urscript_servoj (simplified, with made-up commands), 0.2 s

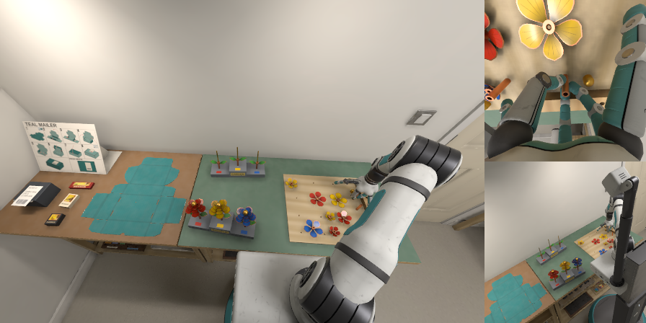R joints 38 57 83 0 40 20, 538 -378 42, 0 0 -100, 52 -85 0, 8, tips 0 -11 146, 107 -35 134, 7 10 147, -7 10 147, -107 -35 135. Torso joints 802. Base. Camera 20 189 895, 64 4 -76, 7 -100 0
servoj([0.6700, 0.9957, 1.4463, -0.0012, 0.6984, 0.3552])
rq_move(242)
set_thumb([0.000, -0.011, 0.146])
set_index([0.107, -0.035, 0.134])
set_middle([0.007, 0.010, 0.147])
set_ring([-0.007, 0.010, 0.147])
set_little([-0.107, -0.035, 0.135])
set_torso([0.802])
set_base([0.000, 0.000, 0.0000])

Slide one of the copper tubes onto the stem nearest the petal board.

rq_move(255)
set_thumb([0.000, -0.006, 0.144])
set_index([0.101, -0.033, 0.139])
set_middle([0.005, 0.007, 0.144])
set_ring([-0.004, 0.005, 0.144])
set_little([-0.101, -0.033, 0.139])
